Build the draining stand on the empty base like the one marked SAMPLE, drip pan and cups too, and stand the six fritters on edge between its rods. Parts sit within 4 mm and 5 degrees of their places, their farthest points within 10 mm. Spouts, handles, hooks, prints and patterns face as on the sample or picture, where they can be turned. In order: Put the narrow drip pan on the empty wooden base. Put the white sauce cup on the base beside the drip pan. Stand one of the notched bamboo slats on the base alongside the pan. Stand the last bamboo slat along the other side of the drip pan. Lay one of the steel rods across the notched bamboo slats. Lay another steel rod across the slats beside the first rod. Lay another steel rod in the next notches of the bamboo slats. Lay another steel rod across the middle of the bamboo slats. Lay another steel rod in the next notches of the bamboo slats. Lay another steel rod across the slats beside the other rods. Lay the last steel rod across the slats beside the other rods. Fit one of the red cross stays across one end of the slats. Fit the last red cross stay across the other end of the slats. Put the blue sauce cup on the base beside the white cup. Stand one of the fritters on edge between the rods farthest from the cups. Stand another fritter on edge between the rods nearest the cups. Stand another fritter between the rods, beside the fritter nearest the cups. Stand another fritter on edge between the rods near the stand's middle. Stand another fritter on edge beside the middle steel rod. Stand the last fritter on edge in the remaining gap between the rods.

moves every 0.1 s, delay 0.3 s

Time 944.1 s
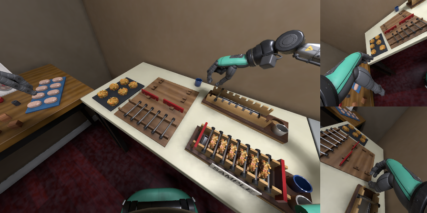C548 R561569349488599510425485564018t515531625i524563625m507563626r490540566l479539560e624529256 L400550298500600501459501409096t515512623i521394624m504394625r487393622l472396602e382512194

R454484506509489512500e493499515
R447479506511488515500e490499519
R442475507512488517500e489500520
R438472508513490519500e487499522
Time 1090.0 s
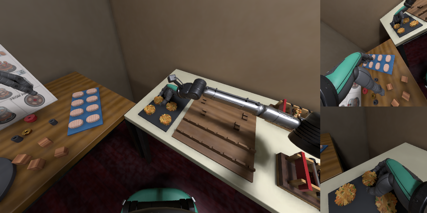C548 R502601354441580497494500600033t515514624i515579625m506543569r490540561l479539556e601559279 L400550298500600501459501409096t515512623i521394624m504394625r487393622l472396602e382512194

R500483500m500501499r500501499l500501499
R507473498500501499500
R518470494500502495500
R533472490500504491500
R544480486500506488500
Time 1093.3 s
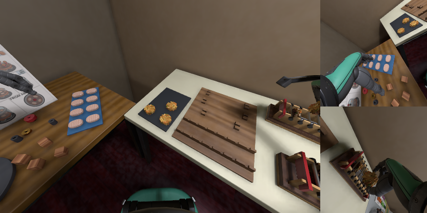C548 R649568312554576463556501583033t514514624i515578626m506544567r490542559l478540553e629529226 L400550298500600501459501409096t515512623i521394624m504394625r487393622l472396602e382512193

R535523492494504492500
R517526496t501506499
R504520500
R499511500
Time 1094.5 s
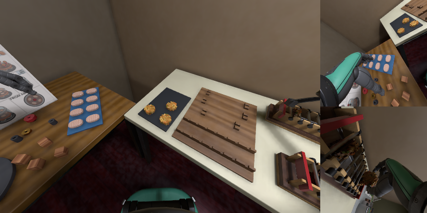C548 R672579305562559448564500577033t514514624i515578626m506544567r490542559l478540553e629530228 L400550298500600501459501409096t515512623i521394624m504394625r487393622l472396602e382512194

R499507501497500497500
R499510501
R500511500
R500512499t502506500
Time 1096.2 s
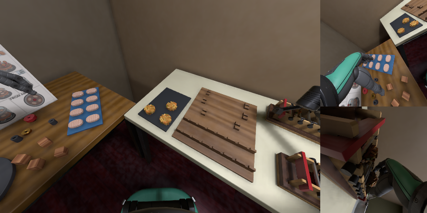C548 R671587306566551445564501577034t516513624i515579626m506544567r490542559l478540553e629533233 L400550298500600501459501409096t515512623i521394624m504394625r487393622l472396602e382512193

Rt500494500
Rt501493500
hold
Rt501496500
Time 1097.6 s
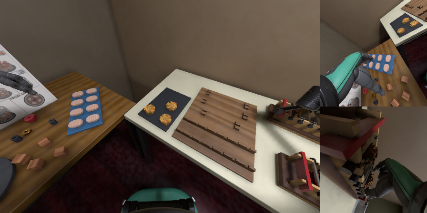C548 R671587306566551445564501577042t515506624i515583626m506543573r490540564l479539558e629533233 L400550298500600501459501409096t515512623i521394624m504394625r487393622l472396602e383512194

Ri500501500l500500498
Rm500500498r500501498
hold
hold
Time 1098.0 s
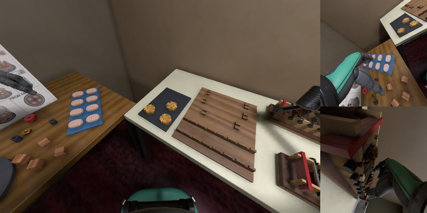C548 R671587306566551445564501577040t515508624i515582625m506544572r490541564l479539558e629533233 L400550298500600501459501409096t515512623i521394624m504394625r487393622l472396602e382512193

hold
hold
hold
Rl501501499
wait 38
R500499500
R500498500
hold
Rt500504500i500497500
hold
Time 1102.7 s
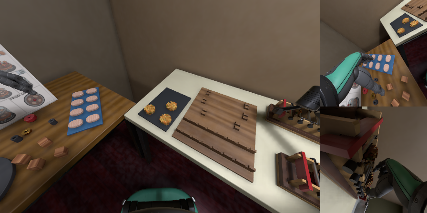C548 R671586306566551445564501577039t515509624i515582625m506544571r490541563l479540556e629533233 L400550298500600501459501409096t515512623i521394624m504394625r487393622l472396602e382512194

Rt500504500i500495500m500500504r500499503l500499503
Rt500504500i500495500
Rt500495500i500507500r500500502l500500502
Rr500500501l500500501
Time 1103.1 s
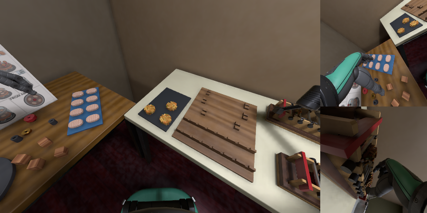C548 R671586306566551445564501577034t515512624i515579625m506543571r490541563l479540557e629533233 L400550298500600501459501409096t515512623i521394624m504394625r487393622l472396602e382512193

hold
hold
hold
hold
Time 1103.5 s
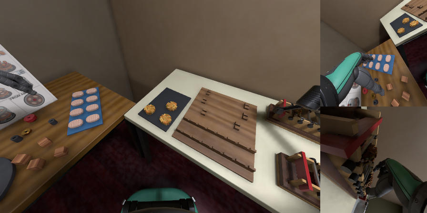C548 R671586306566551445564501577041t515509624i515584626m506544575r490540566l479539559e629533233 L400550298500600501459501409096t515512623i521394624m504394625r487393622l472396602e382512193

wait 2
Rt500506500i500495500
Rt500511500i500490500
Rt500512500i500488500
Rt500503500i500498500m500500499r500500499l500500499
Rt500498500i500499500m499500500r500500501l501500500
Rt500502500i500498500r500500501
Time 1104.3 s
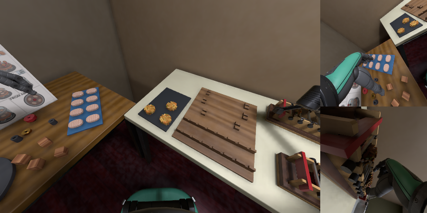C548 R671586306566551445564501577032t515514624i515579626m506544575r490540566l478539559e629533233 L400550298500600501459501409096t515512623i521394624m504394625r487393622l472396602e382512194

Rr500500501
Rt500501500i500499500
Rt500502500i500496500m501500499r500500498l500500499
Ri500499500m501500500r500500499l500500501
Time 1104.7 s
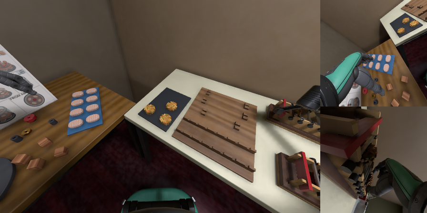C548 R671586306566551445564501577026t515518624i515575626m506543574r490540566l479539559e629533233 L400550298500600501459501409096t515512623i521394624m504394625r487393622l472396602e382512194

Rt500503500i500497500m500500499l500500499
Rt500501500i500501500m500500501r500500501l500500501
hold
Ri500501500
hold
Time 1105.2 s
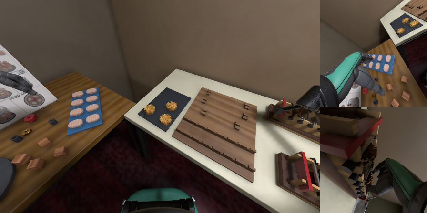C548 R671586306566551445564501577023t515520624i515573626m506543574r490540565l479539559e629533233 L400550298500600501459501409096t515512623i521394624m504394625r487393622l472396602e382512194

Rt500498500i500502500
R500499500t500492500i500507500
R500497500t500487500i500513500
R499488500
R497478502501500501500t500493500
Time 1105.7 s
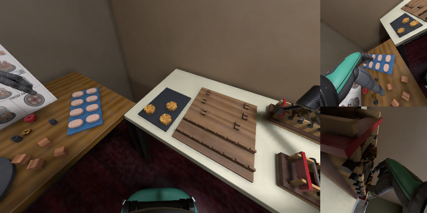C548 R671586306566551445564501577025t515519624i515575626m506543575r490540566l479539560e629533233 L400550298500600501459501409096t515512623i521394624m504394625r487393622l472396602e382512194

R483476509504500505500
R467480518508499509500
R454488524511498513500
R450493526512497515500
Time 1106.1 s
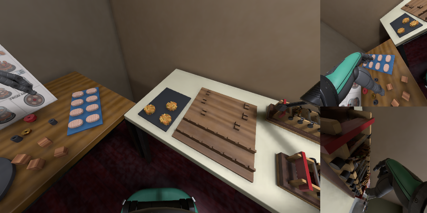C548 R669580307565554446564501577044t515507625i515587626m506543575r490540566l479539560e629532232 L400550298500600501459501409096t515512623i521394624m504394625r487393622l472396602e382512194

R448497525512497516500
R447498524512497516500
R446499522512496516500
R445500520511496516500
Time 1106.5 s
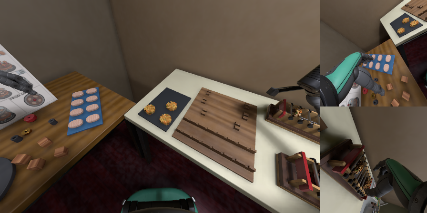C548 R649577317554573458561500579044t515507625i515587626m506543575r490540566l479539560e629533236 L400550298500600501459501409096t515512623i521394624m504394625r487393622l472396602e383512193

R445502519511495516500
R445503518511495516500
R445504517510494516500
R445505515510494516500
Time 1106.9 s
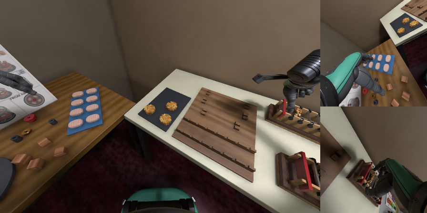C548 R627578326538588474556500583044t515507625i515587626m506543575r490540566l479539560e628534240 L400550298500600501459501409096t515512623i521394624m504394625r487393622l472396602e383512194

R444507513509493517500
R444507512509493517500e499499508
R444507511508493517500e498500509
R444506510509493516500
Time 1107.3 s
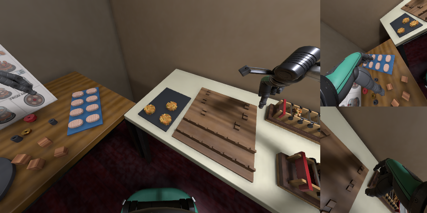C548 R607580333522597487550500586044t515507625i515587626m506543575r490540566l479539560e628535243 L400550298500600501459501409096t515512623i521394624m504394625r487393622l472396602e382512193

R443508508508492517500
R443507508507492517500
R443507507506491517500
R443507506506491516500
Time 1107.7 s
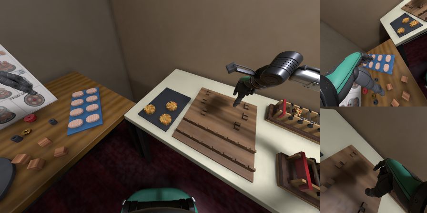C548 R583583337500600500542500591044t515507625i515587626m506543575r490540566l479539560e627536247 L400550298500600501459501409096t515512623i521394624m504394625r487393622l472396602e383512194

R443508505506491517500
R443508504505491517500
R443508502504490517500
R443508502504490516500
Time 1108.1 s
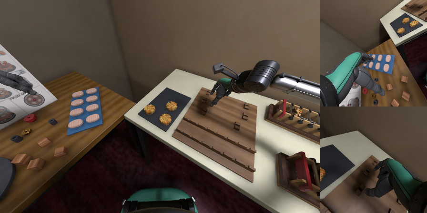C548 R559586340478597507530500595044t515507625i515587626m506543575r490540566l479539560e625539253 L400550298500600501459501409096t515512623i521394624m504394625r487393622l472396602e382512194

R443508501504490516500e488514519
R445508501503490516500
R457510501502492513500
R472512500501495509500
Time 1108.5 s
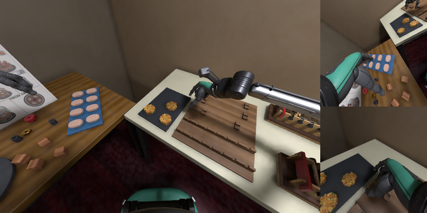C548 R535589342455589508517500598044t515507625i515587626m506543575r490540566l479539560e621545260 L400550298500600501459501409096t515512623i521394624m504394625r487393622l472396602e382512193

R487509500
hold
R500500501
hold
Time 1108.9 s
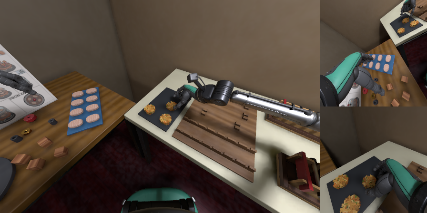C548 R519593341441581504508500600044t515507625i515587626m506543575r490540566l479539560e616551266 L400550298500600501459501409096t515512623i521394624m504394625r487393622l472396602e383512193

hold
R500499500
hold
R500503500500499500500
R501511501500497501500
R501517502
R501519502
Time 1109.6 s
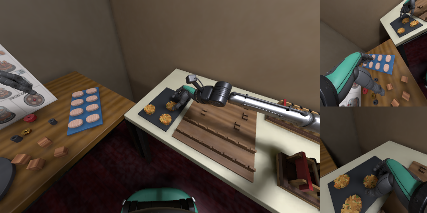C548 R518593342441580505508500600044t515507625i515587626m506543575r490540566l479539560e616552266 L400550298500600501459501409096t515512623i521394624m504394625r487393622l472396602e383512193

R500515500500499500500
R500508499
hold
hold
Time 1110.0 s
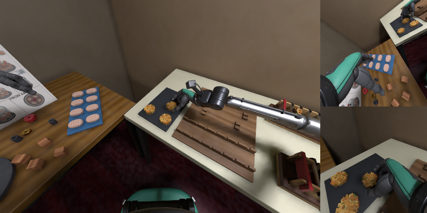C548 R519599342440580503505500600044t515507625i515587626m506543575r490540566l479539560e615554266 L400550298500600501459501409096t515512623i521394624m504394625r487393622l472396602e382512193

hold
Rt500505500i500496500
Rt500511500i500490500
Rt499512500i499489500
Rt499511500i500489500
Rt499500500i500498500m500500499
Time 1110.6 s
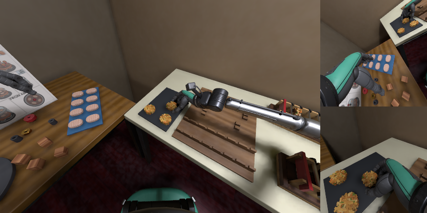C548 R519601342440580502504500600038t516510625i515583626m506543575r490540566l479539560e615554266 L400550298500600501459501409096t515512623i521394624m504394625r487393622l472396602e382512193

Rt500503499i501495499m500500497r500500497l500500498
Rl501500497
R500501500t499506499i500494499m500500497r500500497
Rt499507500i500494500m500500497r500500497l501500497
R500500500m500500497r500500497
Rm500500497l500500498
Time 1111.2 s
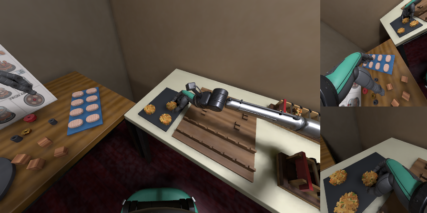C548 R519601342440580503504500600034t516512624i515579625m506543572r490540564l479539558e615554266 L400550298500600501459501409096t515512623i521394624m504394625r487393622l472396602e383512193

R500499500
R500490500i501494499m500501498r500501498l500501499
R501479500
R510470498500502497500
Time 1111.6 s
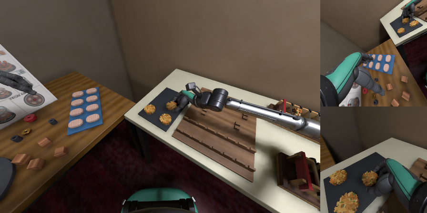C548 R519601342440580503504500600033t516513625i515578626m506543569r490540561l479539555e615554266 L400550298500600501459501409096t515512623i521394624m504394625r487393622l472396602e383512194

R521468495499503493500
R536474491499505488500
R546481489499506485500e516476479
R553487488498507484500e516476475
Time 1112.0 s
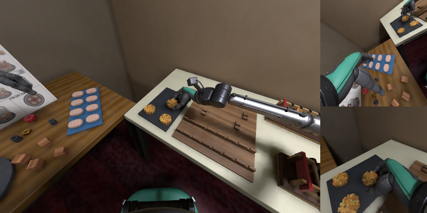C548 R520594342441581503505500600033t515513625i515578625m506544567r490541559l479540554e616552265 L400550298500600501459501409096t515512623i521394624m504394625r487393622l472396602e383512193

R554488488497506483500
R554489488496507483500
R553488488497507483500
R553489488496507483500
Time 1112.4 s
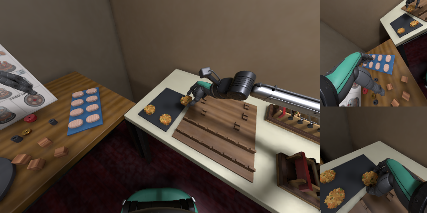C548 R537586338457590506513500599033t515513625i515578625m506544567r490541559l479540554e622543258 L400550298500600501459501409096t515512623i521394624m504394625r487393622l472396602e382512194

R554489488496507483500
R554489489495507483500t501507499r500501499l500501499
R554489489495507483500
R553489489494507483500
